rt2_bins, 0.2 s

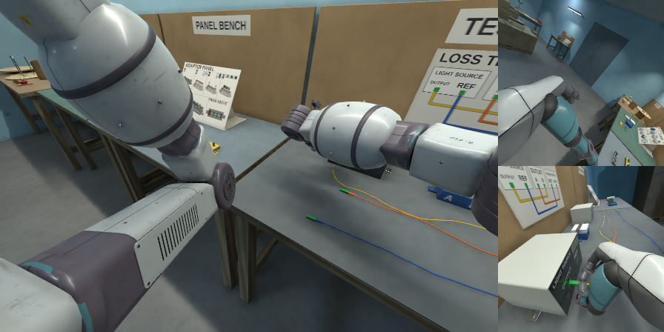R 940 47 47, 62 -11 -77, -19 -98 -1, 0, tips 24 47 133, 27 68 136, 9 56 79. L 395 573 447, 58 70 -42, 77 -63 0, 119, tips 21 14 152, 30 -130 154, 6 -130 154. Base. Camera 254 43 445, 71 40 -58, 49 -87 0

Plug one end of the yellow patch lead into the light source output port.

0 131 128 127 128 128 128 255 128 128 128 128 128 128 128 128 128 128 128 128 128 128 128 0 128 128 128 128 128 128 128 128 128 128 128 128
